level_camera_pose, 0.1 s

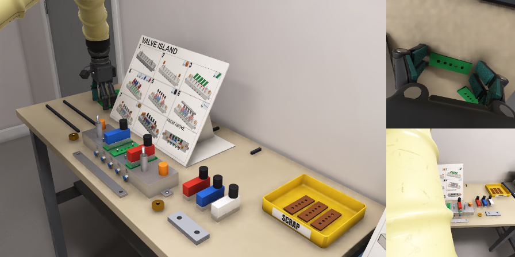R -327 559 1331, 0 100 0, -54 0 84, 94. Camera 570, 0 45 89, 100 0 0
R418640583500600500446500584094

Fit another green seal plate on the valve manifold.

R418640583500600500446500584054
